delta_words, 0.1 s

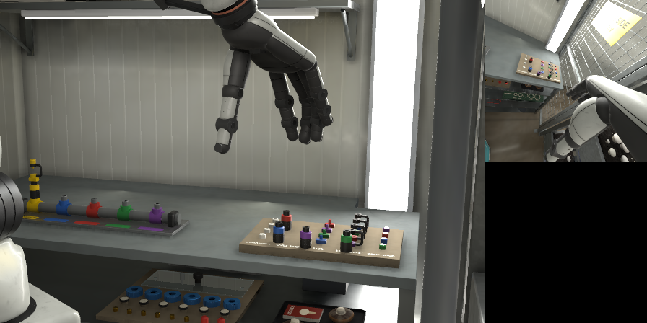R 32 147 972, 0 100 0, 72 0 70, 136, tips 21 -15 175, 30 148 177, 6 149 178, -18 150 173, -40 147 146. Base. Camera 472, 0 19 98, 100 -1 0

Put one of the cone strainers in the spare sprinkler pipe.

R right 0
